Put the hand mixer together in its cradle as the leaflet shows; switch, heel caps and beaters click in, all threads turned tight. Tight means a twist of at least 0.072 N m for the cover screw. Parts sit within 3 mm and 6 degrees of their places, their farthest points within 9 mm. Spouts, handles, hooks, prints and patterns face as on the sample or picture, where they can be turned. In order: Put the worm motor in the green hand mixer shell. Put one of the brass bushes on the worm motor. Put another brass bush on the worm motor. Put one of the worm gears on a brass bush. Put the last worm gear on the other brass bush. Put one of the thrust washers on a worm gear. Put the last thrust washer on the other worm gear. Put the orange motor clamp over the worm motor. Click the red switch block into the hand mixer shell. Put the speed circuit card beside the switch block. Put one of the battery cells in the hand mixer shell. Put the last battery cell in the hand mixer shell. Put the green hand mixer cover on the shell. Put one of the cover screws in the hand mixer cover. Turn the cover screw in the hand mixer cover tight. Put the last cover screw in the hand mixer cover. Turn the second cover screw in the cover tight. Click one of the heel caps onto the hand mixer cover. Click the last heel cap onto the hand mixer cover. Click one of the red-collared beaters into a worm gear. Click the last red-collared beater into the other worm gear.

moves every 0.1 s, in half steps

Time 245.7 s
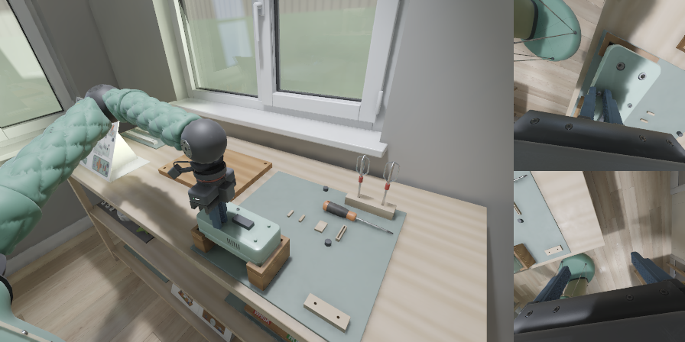C532 R580562284500600500575500434110e550517161 L473607360500600498540502592014e377552442

L498496499502416501500e501474494
L498500499502402501500
L498498499502398501500e505472491
L498500499502410501500
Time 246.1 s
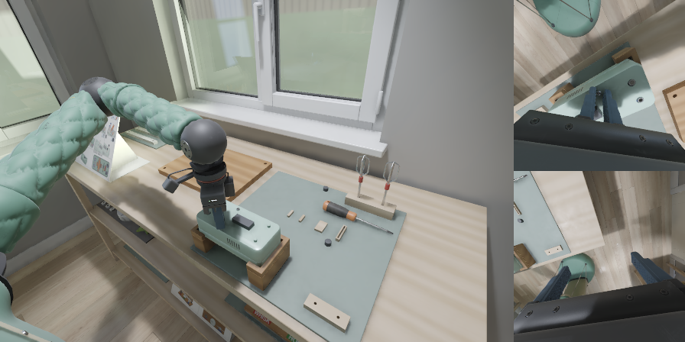C532 R580562284500600500575500434110e550517161 L473607360500600499475501597014e376546441

L498498499500430500500
L497498501500454500500e502490496
hold
hold
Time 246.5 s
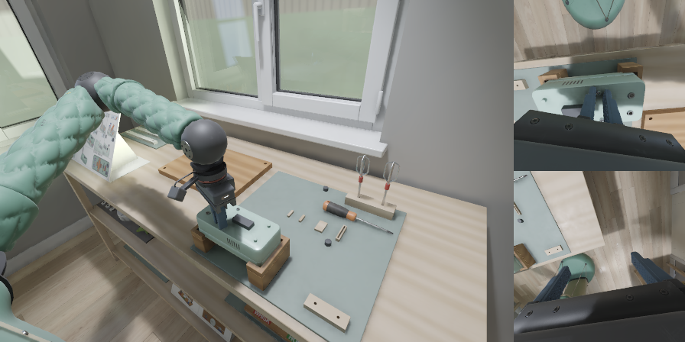C532 R580562284500600500575500434110e550517161 L473607360500600499442500582014e376543440

hold
L498498499500500500486
hold
hold
hold
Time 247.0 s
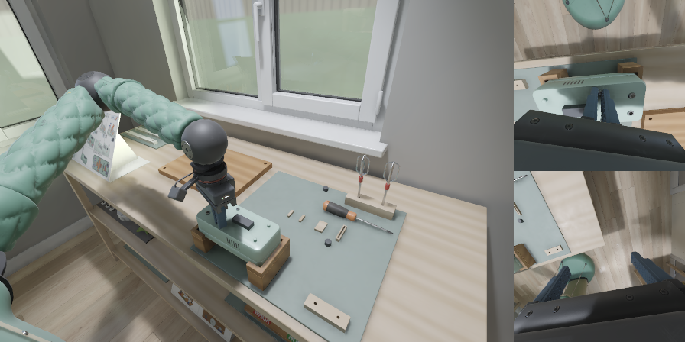C532 R580562284500600500575500434110e550517161 L473607360499600499442500582008e376543440

hold
hold
hold
L497496501500508500500
